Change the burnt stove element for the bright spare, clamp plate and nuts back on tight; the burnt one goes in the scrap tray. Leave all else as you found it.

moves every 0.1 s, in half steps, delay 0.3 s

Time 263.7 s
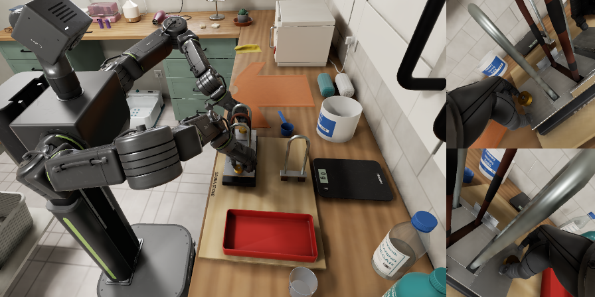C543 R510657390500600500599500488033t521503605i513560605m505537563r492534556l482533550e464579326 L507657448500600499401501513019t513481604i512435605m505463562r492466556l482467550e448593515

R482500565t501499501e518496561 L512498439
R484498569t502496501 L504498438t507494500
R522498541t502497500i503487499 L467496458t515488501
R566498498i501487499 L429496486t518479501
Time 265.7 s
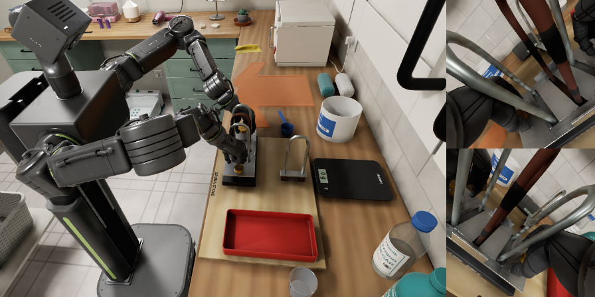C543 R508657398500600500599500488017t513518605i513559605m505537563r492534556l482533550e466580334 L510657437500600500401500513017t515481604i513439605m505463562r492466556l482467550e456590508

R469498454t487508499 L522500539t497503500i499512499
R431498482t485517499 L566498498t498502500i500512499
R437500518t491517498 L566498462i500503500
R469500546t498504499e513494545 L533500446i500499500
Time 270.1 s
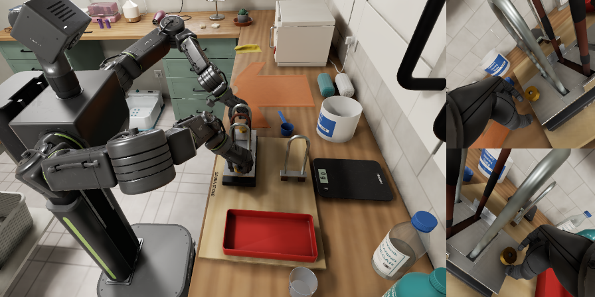C543 R503656389500600501599500488019t512518604i513560605m505537563r492534556l482533550e463578326 L513657448500600500401500513017t513482604i513442605m505463562r492466556l482467550e453591511

R521498543i503487500 L468496460t513490501
R564498500i502487499e509512512 L429496486t516481501
R564500462i500497500 L437498520t510483499
R531498446i499501500 L467500546t501496499
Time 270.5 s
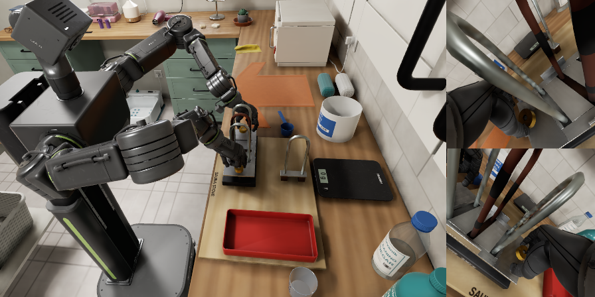C543 R501656400500600500599500488020t512519604i512565606m505537563r492534556l482533550e466579335 L516657439500600500401500513032t505496604i513440605m505463562r492466556l482467550e458589505

R510498439 L482500563t497502500
R506498436 L486500569t496504501
R469500458t488507499e484492463 L520500541i499514500
R431500484t485515499e487484487 L566498500t499502500i500512499
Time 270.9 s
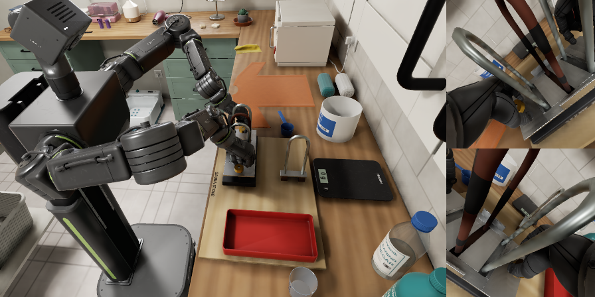C543 R510657394499600501599501488021t521514605i513560605m505537563r492534556l482533550e466580330 L508656441501600499401501513018t516478604i515431606m505463562r492466556l482467550e452591512

R437502518t489516498 L566498462i500502500
R468500544t497505500 L535500446e547484453
R482498565t501499501 L512498439i500498500e545484451
R482498569t503497501 L502498438t506495500e545486447
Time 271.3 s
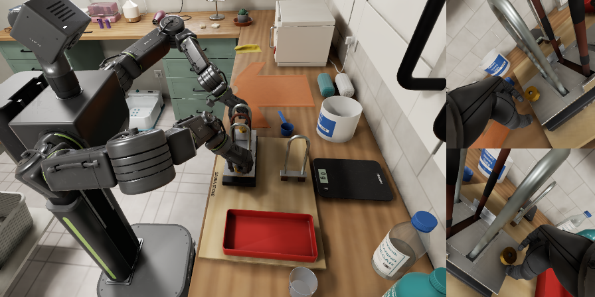C543 R503656389500600501599500488018t512518604i513560605m505537563r492534556l482533550e463578326 L513656447500600500401500513017t513482605i513442605m505463562r492466556l482467550e453592511

R521498543i503487499 L466498460t512488501e517494479
R566500500i502487499 L429498490t512481500e483502517
R564500464i501497500 L435500524t505489499e461510544
R529500446i500501500 L467500548t500499500e457508545
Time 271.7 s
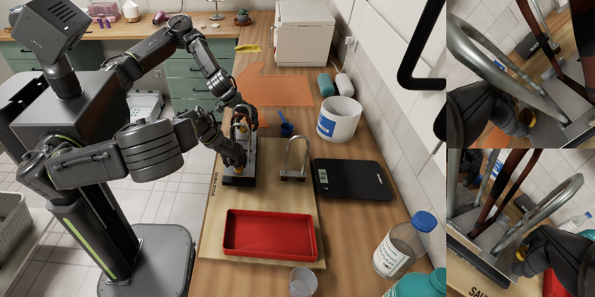C543 R501656400500600500599500488020t512519605i512565606m505537563r492534556l482533550e466578336 L516656438500600500401500513030t509494605i513440605m505463562r492466556l482467550e459589505

R510498437i499502500 L482498563t497503500e451514547
R508498435 L482500565e449526549
R488498461t490505499 L502500532i500513499e481524521
R463500488t486512499 L533498490e521512487
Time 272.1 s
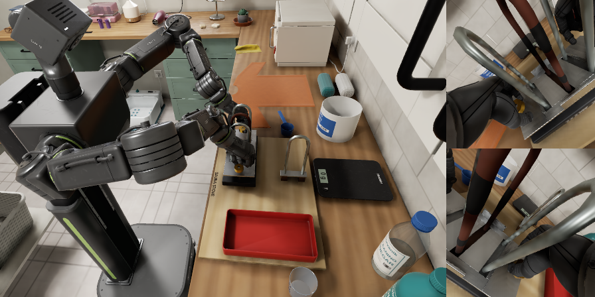C543 R510657395499600501599501488021t521515605i513560605m505537563r492534556l482533550e465579330 L508656442501600500401501513020t515479604i514431606m505463562r492466556l482467550e451590512

R467502514t489517498 L540500462i500501500
R482504531t494509498 L524504461
R492502529t499501500 L503504478
R493498518t502498501
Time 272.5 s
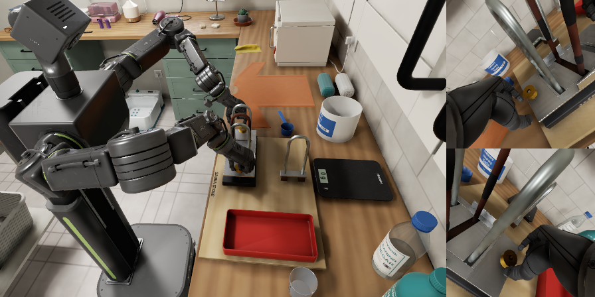C543 R507656390500600501599500488020t514516604i513560605m505537563r492534556l482533550e464579327 L510656447500600500401500513017t513482604i513441605m505463562r492466556l482467550e452593513

Rt504498501
L498498496
Rt501500500
hold
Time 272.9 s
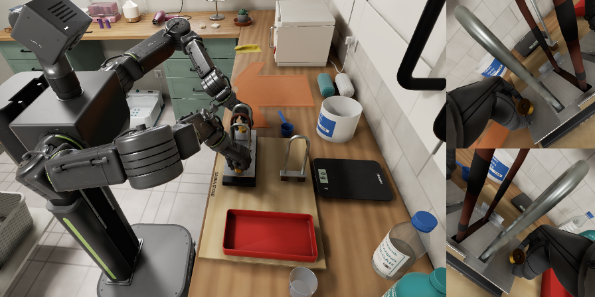C543 R505657394500600500599500488017t511519604i513560605m505537563r492534556l482533550e465579330 L511657443500600500401500512018t513482604i513440605m505463562r492466556l482467550e454593511

hold
hold
hold
R498500496 L498498496
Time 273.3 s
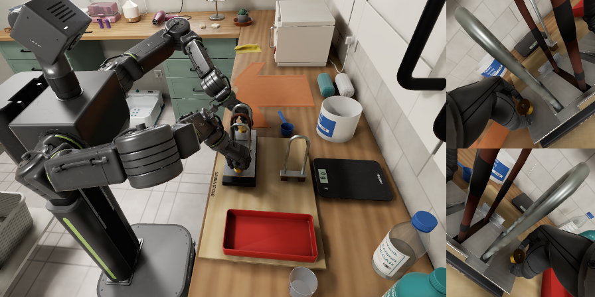C543 R505657394500600500599500488018t513518604i513560605m505537563r492534556l482533550e465579330 L511657443500600500401500512018t513482604i513439605m505463562r492466556l482467550e454593511

R500500496 L500498496
R500500496
hold
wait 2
R498500496500488500500t500504500i500496500 L498500496500508500500t500496500i500504500
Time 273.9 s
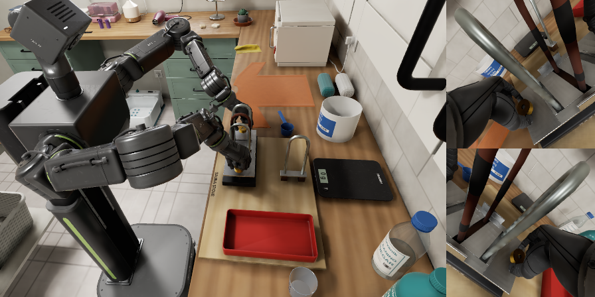C543 R506657394500600500599500488018t513518604i513560605m505537563r492534556l482533550e465579330 L512657442500600500401500512018t513482604i513439605m505463562r492466556l482467550e454593511

R500502494500476500500 L498500494500514500500
R500502494500478500500t500504500i500496500 L498500496500514500500t500496500i500504500
Rt499502500i500499500 L498500496t500499500i500501500
Rt500508498i501494498m500500498r500500498l501500499 Lt501494499i501506499m500500499r500500499l500500499
Rt501513497i502488497m500500497l501500498 Lt501489497i502512497m500500497r500500497l501500498
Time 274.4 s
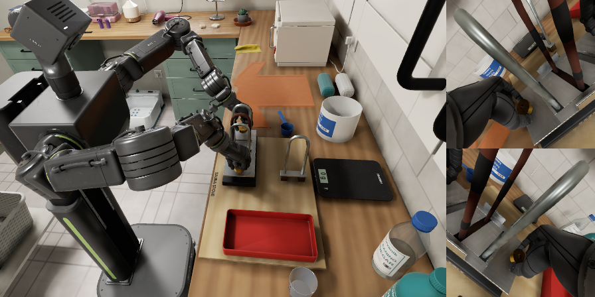C543 R506657394500600500600500496015t513520605i513558605m505537563r492534556l482533550e465580328 L512657442500600500402500517015t513480604i513442605m505463562r492466556l482467550e454593511

Rt501515496i502487496r500500497 Lt501486496i502515496
Rt501516496i502487497m500500497l501500498 Lm500500497l501500498
Rr500500498l501500498 Lt501485496m500500497r500500498l501500498
R498498498m500500497r500500498 Lr500500498
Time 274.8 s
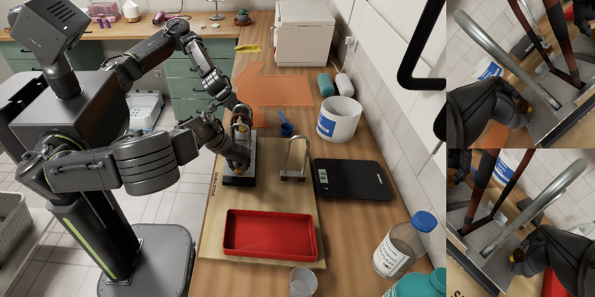C543 R506657393500600500600500499013t513521604i513556605m505537560r492534554l482533549e465580327 L512657442500600500402500520013t513479604i513443605m505463560r492466554l482467549e453593511

R498496498i501487496r500500498l500500498 L500496498m500500497r500500498l500500498
R498494498 L500494498
R498492498m500500498r500500498l500500498 L498492498t502485496m500500498r500500498l500500498
R498490498 L498490498m500500498r500500498
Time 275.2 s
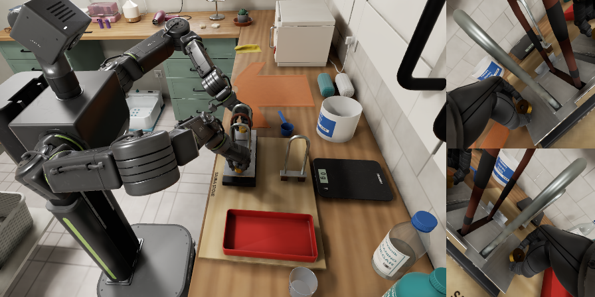C543 R506657393500600500600500499013t513521604i514556605m505537557r492533552l483533547e465580327 L512657442500600500402500520013t512478604i513443605m505463557r492466552l483467547e454593511

Rm500500498r500500498l500500498
hold
Rm500501498r500501498l500501499 Lt503485496m500499499r500499499l500499499
hold
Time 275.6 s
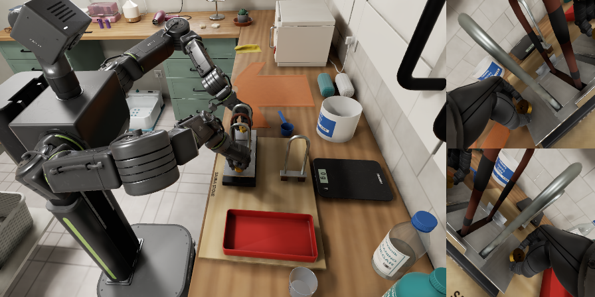C543 R506656393500600500600500499013t513521604i513556605m505537555r492533550l482533545e464579327 L512656442500600499402500520013t512479604i513444605m505463554r492467549l482467545e453593511

hold
R498486498 L498484498
R498472498r499501499l500501499 L498472498r499499499l500499499
R498462498 L498462498
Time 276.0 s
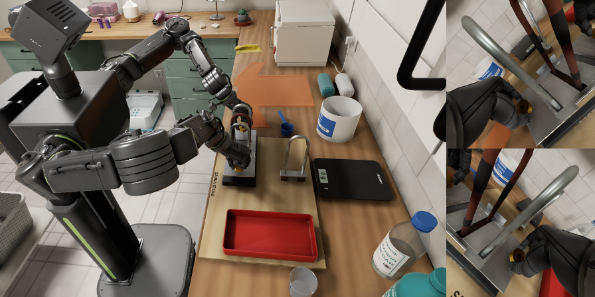C543 R506656393500600500600500499014t513521604i513556605m505538553r492534548l482534544e464579327 L512656442500600500402500520013t513479604i513444605m505462553r492466548l482466544e453593511

R498462494500498498500e486478495 L498462498500502500500
R497474478500496498500 L506474498500508500500e498484496
R494488458500490500500t502515496r500502500 L514486499500516500500e500490496
R492502430500484500500 L526494498500528500500t501485496r500499499l500499500
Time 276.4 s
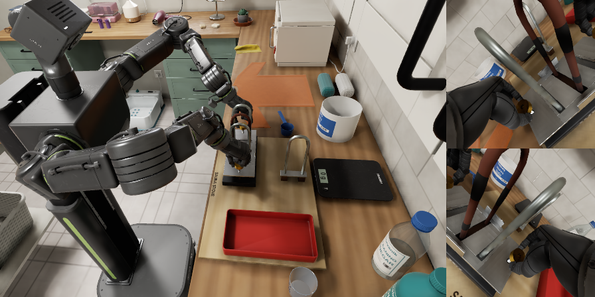C543 R506652393500600500600500499014t513521604i513556605m505538553r491535547l482535543e463576326 L512652442500600500402500520013t514479604i513444605m505462553r491465548l482465543e452591512

R491516412500480500500 L534498496500536500500
R491544416500484500500 L540500498500542500500
R492574434500488500500e489546447 L542500498500546498500
R494588460 L544500499500546498500
